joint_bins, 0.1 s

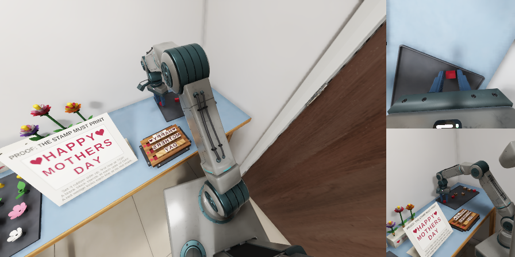R joints -15 33 0 83 0 64 -115, 613 144 32, 0 0 -100, 78 63 0, 32. Torso joints 328. Camera -4 129 532, 59 -18 -79, -28 -96 0

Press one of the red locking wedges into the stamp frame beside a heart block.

128 128 128 128 128 128 128 74 128
